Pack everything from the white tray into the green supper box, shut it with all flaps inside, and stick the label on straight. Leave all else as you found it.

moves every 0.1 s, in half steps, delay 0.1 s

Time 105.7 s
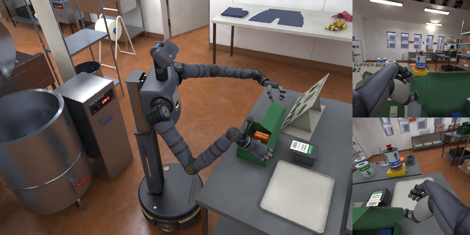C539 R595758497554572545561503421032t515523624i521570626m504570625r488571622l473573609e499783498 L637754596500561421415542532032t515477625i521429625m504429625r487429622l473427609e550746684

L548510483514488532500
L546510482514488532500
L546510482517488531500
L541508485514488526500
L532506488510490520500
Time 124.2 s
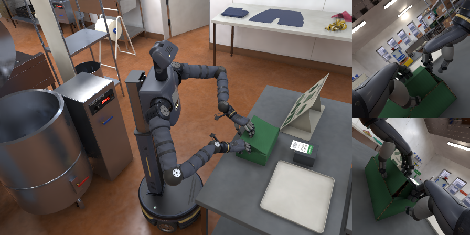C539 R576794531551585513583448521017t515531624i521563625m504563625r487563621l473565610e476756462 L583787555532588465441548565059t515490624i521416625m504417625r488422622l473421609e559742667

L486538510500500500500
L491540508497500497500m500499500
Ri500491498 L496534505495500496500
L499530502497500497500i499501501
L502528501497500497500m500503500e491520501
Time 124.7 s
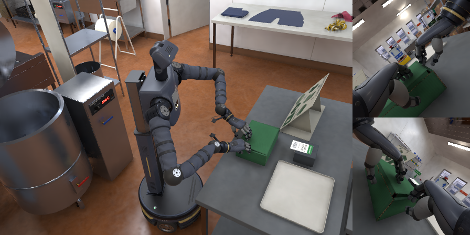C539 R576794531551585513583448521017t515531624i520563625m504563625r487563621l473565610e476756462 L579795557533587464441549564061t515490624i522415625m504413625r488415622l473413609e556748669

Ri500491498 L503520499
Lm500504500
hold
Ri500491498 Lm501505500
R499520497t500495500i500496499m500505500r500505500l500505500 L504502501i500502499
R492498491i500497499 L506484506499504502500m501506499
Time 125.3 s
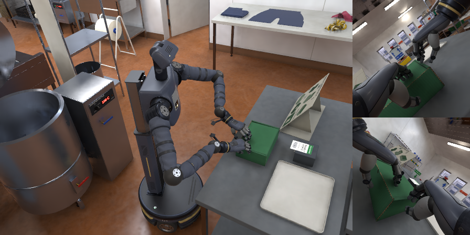C539 R576794531551585513583448521017t515531624i521563626m504563625r487563621l473565610e476756462 L579798557535586463442551564061t515491624i521415626m504413625r488415622l473413609e555751669

R490474486498504506500i500497498 L514460513498510499500
R512448489498514499500i500500499 L529438527494512498500i500499500m500501500
R539442498498522493500i500506501e540502512 L539434541493510502500m500497500e496440554
R565458508497530490500i500507501e565526533 L554446552492504504500e492448554
R585476512497534490500i500505501e581546553 L569462558490500505500e484458552
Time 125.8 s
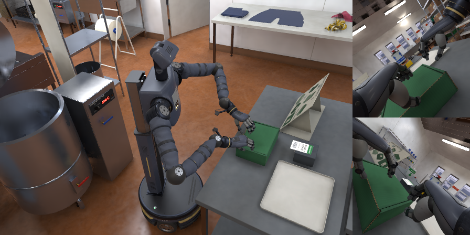C539 R581784529553585506584447511025t515526624i521564625m504567625r487568621l473569610e479753462 L586785564531585457447553566059t515491624i521416625m505417625r488415622l473413609e555742679

R590484516498534489500e585550567 L575468559489498507500e483464545
R590484516498536489500e584544575 L572468561490498509500
R588482515498536489500e582536581 L568468559491498508500
R588482515498536489500e580526587 L570468560491498508500
R590482516496536486500e578516592 L571468558491498508500
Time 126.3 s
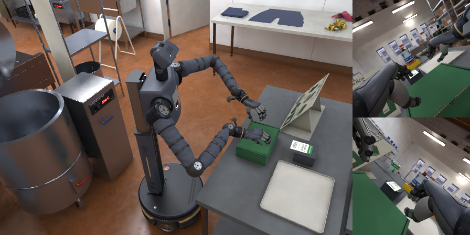C539 R606779532559579485578439485026t515526624i521567625m504567625r487568621l473569610e502765480 L606776580526582449442555560060t515491624i521416625m504416625r488415622l473413609e551731690

R592484517496536486500e576506598 L571468558491498508500
R590486516498536489500e573494601 L569470558491498508500
R586484515498534489500 L566470554492498506500
R568486511497526490500 L551476543494500504500
R546492507498518493500 L533484528497500503500
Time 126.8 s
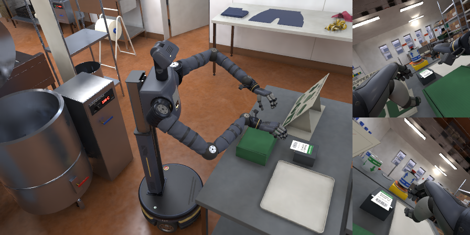C539 R630774535559572464562431463026t515526624i521567625m504567625r487568621l473569610e523764507 L625767595521579443438556554060t515491624i521416625m504416625r488415622l473413609e550720693

R523498501499510496500 L514492513497498501500
L503498503
hold
R500500500
hold
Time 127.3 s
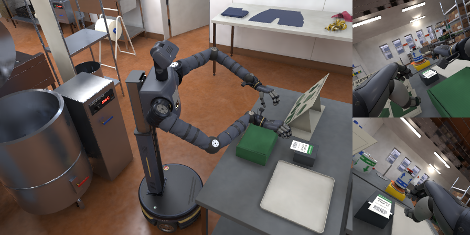C539 R634773535558571460558429460026t515526624i521567625m504567625r487568621l473569610e528762515 L628765598521579442437556553060t515491624i521416625m504416625r488415622l473413609e550718692

hold
L498500499
L494498498
hold
hold
hold
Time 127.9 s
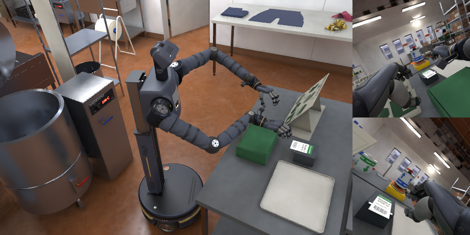C539 R635773535558571460558429460026t515526624i521567625m504567625r487568621l473569610e528762515 L627765598521579442437556553060t515491624i521416625m504416625r488415622l473413609e550718693

B501500503
B505500514
B508500524
R502502505 L502502505 B507500523
R501500503 L501502503 B504500512
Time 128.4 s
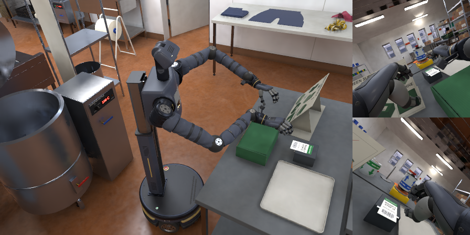C539 R639773544560571463560429463026t515526624i521567625m504567625r487568621l473569610e532762518 L629765605523579443434556550060t515491624i521416625m504416625r488415622l473413609e548718696

hold
hold
hold
hold
hold
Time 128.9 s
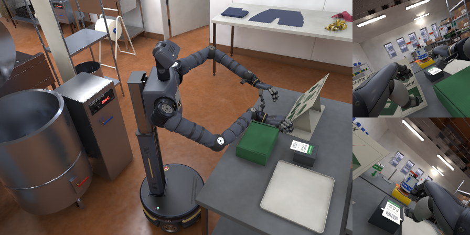C539 R640773545560571463560429463026t515526624i521567625m504567625r487568621l473569610e535762519 L629765607524579443434556550060t515491624i521416625m504416625r488415622l473413609e547718698

hold
R498500499
hold
hold
R503528499r500498500l500498500
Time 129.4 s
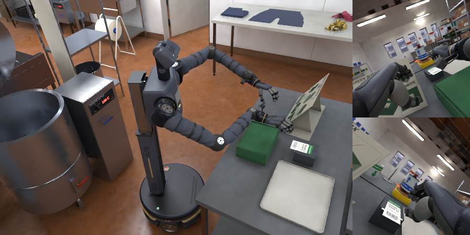C539 R640773546560571463560429463026t515526624i521567625m504567625r487568621l473569610e535762519 L629765607524579443434556549060t515491624i521416625m504416625r488415622l473413609e547718698

R506558496t501507499i500496499m500498500
R509582492t500502500i500498500
R514590490t501509498i500495499m500498499
R522572484t500498500i500501500m499500500
R530540481i500501500m500500501
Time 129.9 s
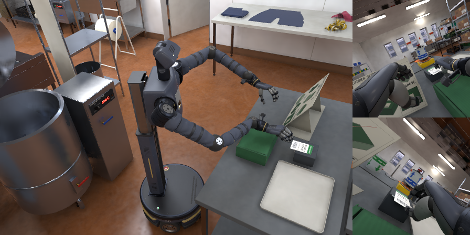C539 R643792544560571463561429463018t515532623i521563625m504565625r487566621l473568610e533767523 L629765607524579443434556549060t515491624i521416625m504416625r488415622l473413609e547718698

R532518481m500500501
R527506484t500498501
R516500491
hold
hold
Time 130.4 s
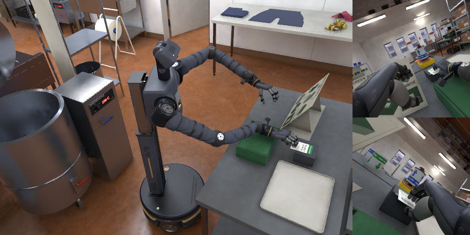C539 R650796540560571463561429463023t515528624i521565625m504566626r487566621l473568610e535764529 L630765607524579443434556549060t515491624i521416625m504416625r488415622l473413609e547718698

R498498499
hold
Rt500504500i500497500m500495499r500497500l500495500
Rt500505500i500496500r500496500
Rm500495500l500494500
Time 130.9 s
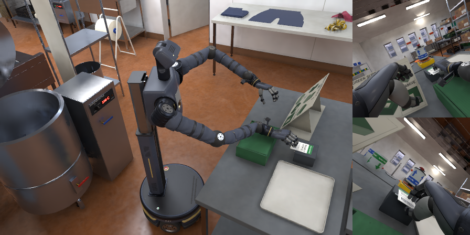C539 R650796540560571463560429463019t515530624i521564625m504563625r487565621l473565610e535764529 L629765607524579443434556549060t515491624i521416625m504416625r488415622l473413609e547718698

Rt500504500i500496500m500496500r500496500l500494500
Rt500504500i500496500m500496500r500496500l500494500
Rt500504500i500496500m500495500r500496500l500494500
Rt500504500i500496500m500495500r500496500l500494499
Rt500504500i500496500m500495500r500496500
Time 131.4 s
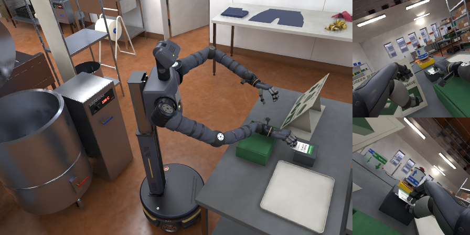C539 R650796540560571463560429463007t515536624i521558625m504556625r487558621l473556610e535764529 L629765607524579443434556549060t515491624i521416625m504416625r488415622l473413609e547718698

Rt499500500i500496500m500500499r500496500
Ri500496500m500500499r500496500
Rt500503499i500499500m500498499r500494500l500498500
Rt500508498i500498499m500497500
Rt501514496i500497498m500496499
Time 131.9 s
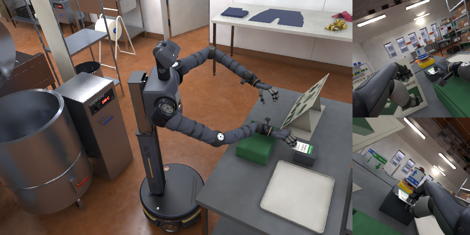C539 R650796540560571463560429463005t515535625i521555626m504556625r487552621l473552609e535764529 L629765607524579443434556549060t515491624i521416625m504416625r488415622l473413609e547718698

Rt501510497r501499499
R500500500r501497499
R497484501
R492460504501500498500i499496499m500495498r500497499e502492475
R487436508496500492500t500507498i499495499r500498499
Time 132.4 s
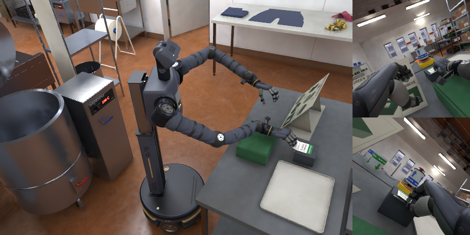C539 R649793540561571463560429464000t515541623i521554625m504553625r488551622l473551609e535764528 L630765607524579443434556549060t515491624i521416625m504416625r488415622l473413609e547718698

R482422511492500487500t500507498i499495498
R474416514489500482500t501508497i500494497
R462420519488500481500t501509497i500494497m501497499
R440444526489500483500i500494498
R421472532489502488500e481520475
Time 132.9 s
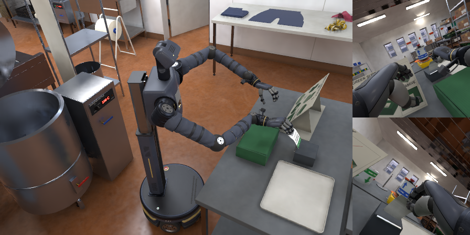C539 R642771544570558457549418471000t515542623i521553624m504553625r488549621l473551609e534763519 L630765607524579443434556549060t515491624i521416625m504416625r488415622l473413609e547718698

R412494535491502495500e479524480
R409508537494502500500e475530487
R409514537494502500500e475530493
R409514538494502500500e475530498
R409514537494502500500e478528503
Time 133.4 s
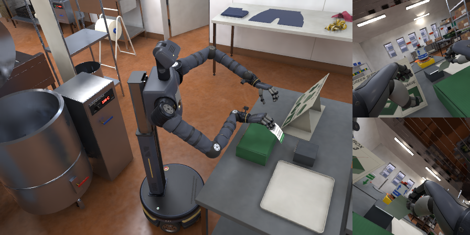C539 R617771554572552453546414476000t515542623i521553625m504553625r488549621l473551609e528770514 L629765607524579443434556549060t515491624i521416625m504416625r488415622l473413609e547718698

R414514534e479526506
R433510528496502501500
R453508520
R477506511
hold
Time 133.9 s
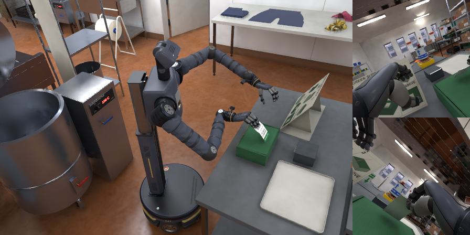C539 R599773561571550451546414478000t515542623i521553625m504553625r488549621l473551609e523777516 L629765607524579443434556549060t515491624i521416625m504416625r488415622l473413609e547718698

R500500500
hold
R501502498 Lt500496500i500504500m500504501r500504500l500504500
R506510496 Lt500495500i500505500r500505500l500505500
R507520492500502500500 Lt500499500i500501500m499500500
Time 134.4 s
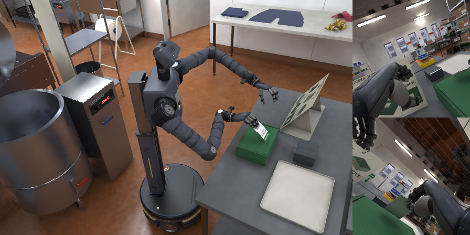C539 R599774562571550450546414478000t515542623i521553625m504553625r488549621l473551609e523777516 L629765607524579443434556549056t515489624i521418625m505417625r488417622l473415609e547718698

R499526496 Lt500491500i500504500m500502500
R492528506 L499500496t500499500i500501500m500502500
R487528508 L494506475503506499500t500492500i500505500m500504500
R485526507 L488514449508514496500t500502500i500499500m500501500
R487528508t500508497i500493497m500496498e494506506 L486522423513520494500i500499500
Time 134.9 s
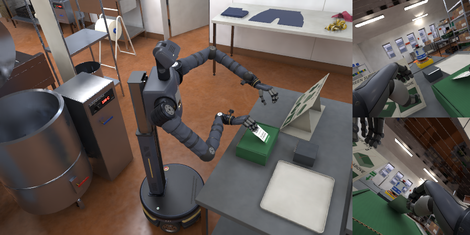C539 R597781562570550450546414478000t515542623i521553625m504553625r488549621l473551609e520779517 L628766604523579443436556553046t515483625i521422625m504421625r488420622l473418609e548718696

R487528506 L483526408513524494500
R490524505 L481530402513526494500
R492522506 L481528402513526492500
R494512504 L479526402513528492500
L479528402515526493500
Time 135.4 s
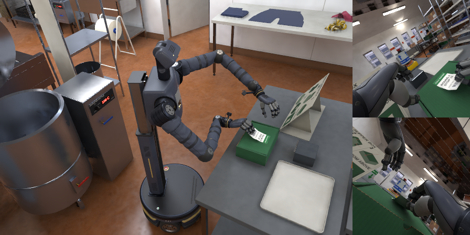C539 R595788564570550450546414478000t515541623i522552624m504553625r488549621l473551609e518782519 L623774578515585449455552573049t515485624i521421625m504421625r488420622l473418609e558717679

L479528400515526493500
R501500498 L481528402513526494500
L482530411511522493500
L483532426510518495500
L486534453505510498500
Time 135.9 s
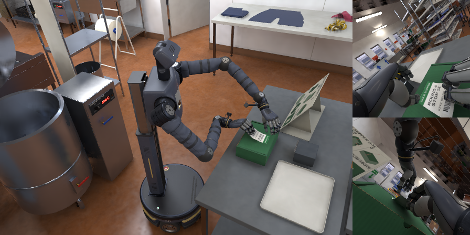C539 R595788564570550450546414478000t515541623i522552624m504553625r488549621l473551609e518782519 L617783552509590457477544587049t515485624i521421625m504421625r488420622l473418609e564717653

L491534478
L496528494501500498500
L500518500
L500514500500500500500
Lt499503500
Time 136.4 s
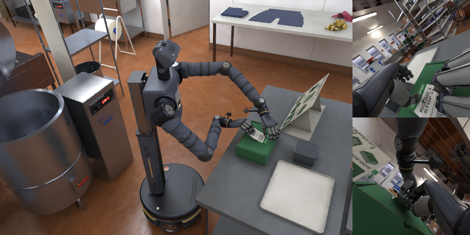C539 R594788564570550450546414478000t515541623i522553624m504552625r488549621l473551609e518782519 L615789548509591459480542588047t516483624i521421625m504421625r488420622l473418609e565722645

Lt499504500
hold
Rt500506498i499496498m500497498 Lt498505501
Rt500502499i500499499m500499499 Lt498506501
Rt500499500i500501500m500501500r500501500l500501500
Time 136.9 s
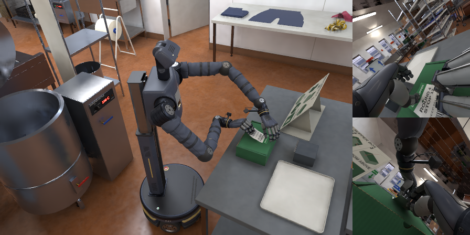C539 R594788564571550450546414478000t515541623i521553624m504552625r488549621l473551609e518782519 L615789548509591459480542589047t516483624i521421625m504421625r488420622l473418609e564722645

Rt500498500i500502500m500502500r500503500l500502500 Lt498506501
Rt500497500i500503500m500504500r500504500l500504500 Lt498507501
Rt500496500i500505500m500505500r500505500l500505500 L500514500
Rt500493500i500505500m500507500r500509500l500507500 Lt498508500
Rt499493501i500504501m500505501r500508501l500507500
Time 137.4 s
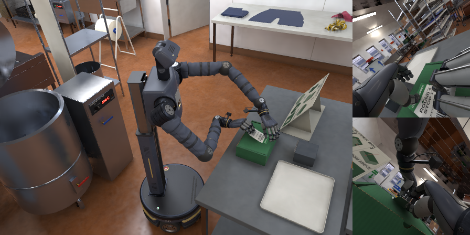C539 R594788564571550450546414478006t516537624i522557624m504557625r488554621l473556609e518782519 L615789548509591459480542589048t515483625i521421625m504421625r488420622l473418609e565721645

Rt499494501i500503501r500506501l500507500 Lt498509500
Rt499496501
Rt499497500r500501500
Lt498510500
R500500500
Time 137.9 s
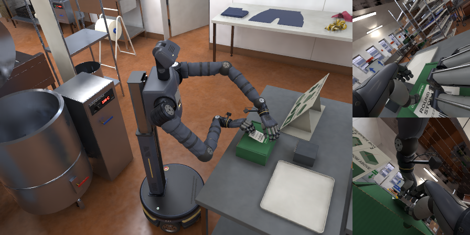C539 R594788564571550450545414478017t516529625i522561625m504561626r488561622l473564609e518782519 L615789548509591459480542589048t515484624i521421625m504421625r488420622l473418609e565722645

R494496504t499500500
R487492508t498501500e491510508 Lt499510501
R475490517500500500500t498502499e478522514 Lt498510501
R465488522500498500500t498503499e471526517
R463482521503492503500e468524506
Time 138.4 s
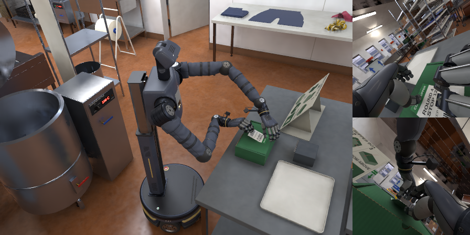C539 R592786565570550449545414478018t516528625i522561625m504561626r488562622l473564609e516784520 L615788548508591459480542589053t520488625i521421625m504421625r488420622l473418609e565721645

R464478513508486507500t498504499 Lt491505500
R473474497511480510500t498504499 Lt491505499
R490472480514474513500t499503499 Lt494505499
R512478464514472513500
R530484455513476511500 Lt495505500
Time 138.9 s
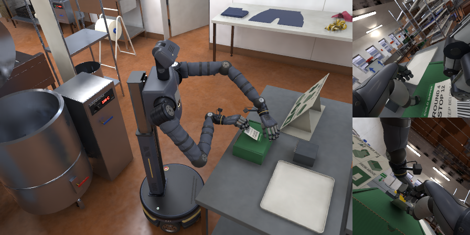C539 R585780565573560468556420479013t514533624i522561625m504561626r488562622l473564609e510786513 L615788548509591459480542589052t515488624i521421625m504421625r488420622l473418609e564721645

R557494450508486507500
R579510449e511472462 Lt496504500
R577538461t501499501e511482480 Lt497504500
R562560473e503496497 Lt497504500
R536558487t500498501e498504506 Lt497504500
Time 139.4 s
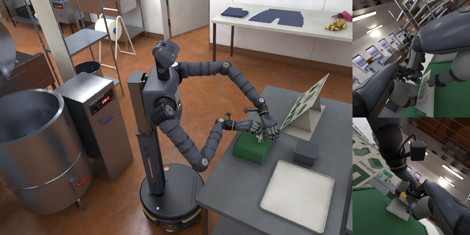C539 R601783554573564477561423481013t515533624i522561625m504561626r488562622l473564609e510780499 L615788548509591459480542589051t515487624i521421625m504421625r488420622l473418609e564721645

R516544497
R500528506t500499500 Lt497503500
R489522513t501497501
R480516521t502493502 Lt497503501
R472510526t503489503 Lt497502501
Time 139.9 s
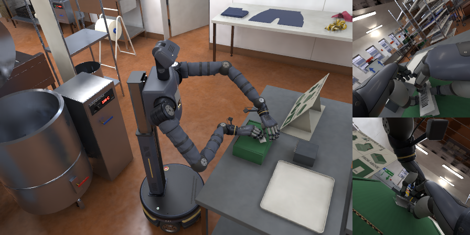C539 R602791554574564477561423481007t513540622i522561625m504561626r488562622l473564609e509782501 L615788548509591459480542589051t515487624i521421625m504421625r488420622l473418609e565721645

R470510526
R470510526t501489502
R473510524t501489502e496510511
R476508521t500487503 Lt497502500
R485508512t500486503
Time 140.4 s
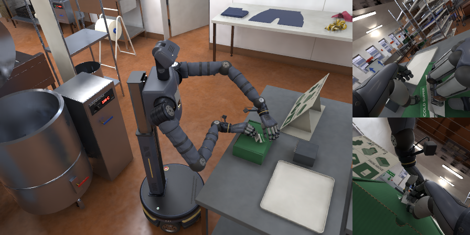C539 R595791561574564477561423481008t516538623i522561625m504561626r488562622l473564609e507785504 L615788548509591460480541589051t515486625i521421625m504421625r488420622l473418609e565721645

Rt500486503 Lt498502500
Rt500485503
Rt500484503
Rt500483503
Rt499482503 Lt498502500
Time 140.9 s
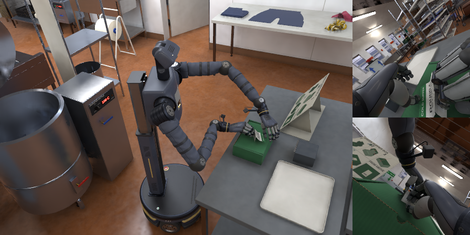C539 R593791563574563477560423481010t516536623i522561625m504561626r488562622l473564609e506786505 L615788548509591460480541589050t515486625i521421625m504421625r488420622l473418609e565721645

R502510501t499495502i499496500m500495499r500495500l499496500
R504504499501500504500t499499501
R504500499502500507500t499501501m500496500r500496500
R506494500502502507500t500501500m500499500l500498500 Lt498502500
R508492503t501506498i500497499m500499500
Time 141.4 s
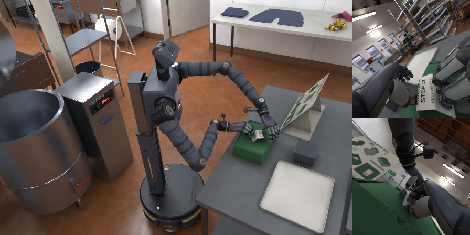C539 R593791563572566477563425480005t515537624i521557625m504556625r488557622l472560609e507786505 L615788548509591460480541589050t515486624i521421625m504421625r488420622l473418609e565721645

R509496505501504504500t501511496i500494498m500497499
R510500508t500498501i501500500m500500501
R509502510501504503500t500497501i500501500m500501500
R508502507501504503500t500501500i500499500m500499500
R508502507501504504500t500498501i500501501m500501500
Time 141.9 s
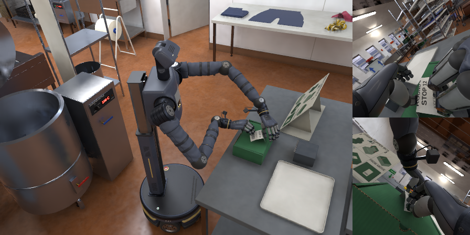C539 R594790565569568476564427477002t515539623i521555625m504556625r488557622l472559609e509786509 L615788548509591460480541589050t515486624i521421625m504421625r488420622l473418609e564721645

R508502507501504503500
hold
Lt497501500
hold
hold
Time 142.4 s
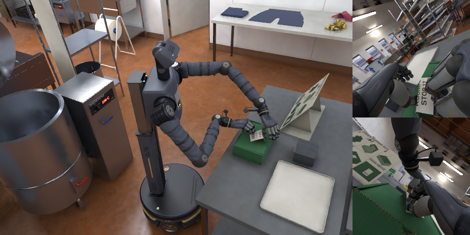C539 R595790566568569474564428475004t515538624i521556626m504557625r488557622l472559609e510786512 L615788548509591460480541589050t515486624i521421625m504421625r488420622l473418609e565721645

hold
hold
R505504498
R506506496
hold
hold
